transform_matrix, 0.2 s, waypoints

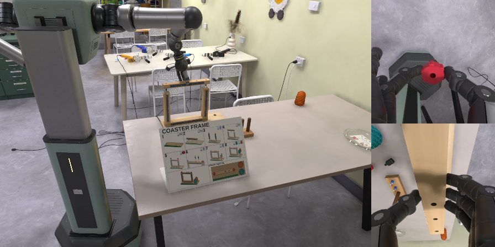R 333 -558 1053, 9 -26 -96, 94 33 0, 30, tips 0 -25 144, 23 23 146, 0 23 147, -23 23 146. L 304 296 886, 21 -2 -98, 70 -70 16, 25, tips 0 23 144, 23 -78 145, 0 -20 146, -23 -78 145. Base. Camera -1155 -591 1594, 87 2 -49, 3 -100 1
right matrix: -0.322 0.942 0.092 0.333 0.906 0.335 -0.260 -0.558 -0.276 -0.001 -0.961 1.053; gripper: 0.030; thumb: 0.000 -0.025 0.144; index: 0.023 0.023 0.146; middle: 0.000 0.023 0.147; ring: -0.023 0.023 0.146
left matrix: 0.682 0.700 0.212 0.304 0.718 -0.695 -0.016 0.296 0.137 0.164 -0.977 0.886; gripper: 0.025; thumb: 0.000 0.023 0.144; index: 0.023 -0.078 0.145; middle: 0.000 -0.020 0.146; ring: -0.023 -0.078 0.145
base: 0.000 0.000 0.000

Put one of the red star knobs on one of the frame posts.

right matrix: -0.322 0.942 0.093 0.332 0.906 0.335 -0.260 -0.557 -0.276 0.001 -0.961 1.049; gripper: 0.015; thumb: 0.000 -0.006 0.137; index: 0.023 0.013 0.143; middle: 0.000 0.011 0.143; ring: -0.023 0.012 0.143
left matrix: 0.682 0.700 0.213 0.304 0.719 -0.695 -0.016 0.296 0.137 0.164 -0.977 0.886; gripper: 0.011; thumb: 0.000 0.015 0.142; middle: 0.000 -0.008 0.142
